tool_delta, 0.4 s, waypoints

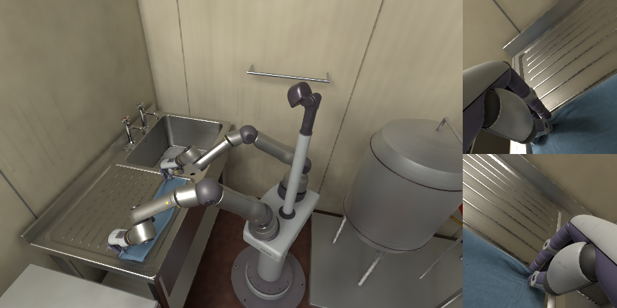R -348 1029 1020, -18 98 4, -95 -19 25, 0, tips 16 42 138, 23 59 139, 6 58 139, -12 53 134. L -460 1029 604, -18 98 5, 95 19 -25, 0, tips 17 -41 138, 23 -57 139, 6 -57 138, -12 -54 134. Camera 1953, 1 64 77, 100 -1 0

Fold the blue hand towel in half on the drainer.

R500500499500500500527t500486498i501516498m500515498r498519500 L499500499500500500527t500513498i501481499m500483499r498482500
